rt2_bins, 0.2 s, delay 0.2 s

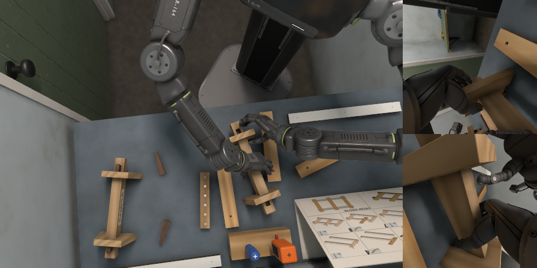R 433 170 69, 36 42 -83, -83 55 -8, 59, tips 13 3 105, 18 75 106, 4 75 105, -11 74 102, -22 74 92. L 341 92 110, 56 -45 -70, 70 71 10, 48, tips 13 -9 105, 17 -70 105, 3 -69 105, -10 -69 102, -23 -71 92. Base. Camera 538 37 1062, -13 -7 -99, -50 87 0

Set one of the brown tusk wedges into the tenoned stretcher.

0 127 126 135 128 128 128 71 128 128 128 128 128 128 128 128 128 128 128 128 128 128 128 126 130 134 128 128 128 101 128 128 128 128 128 128 128 128 128 128 128 128 128 128 128 128 128 128
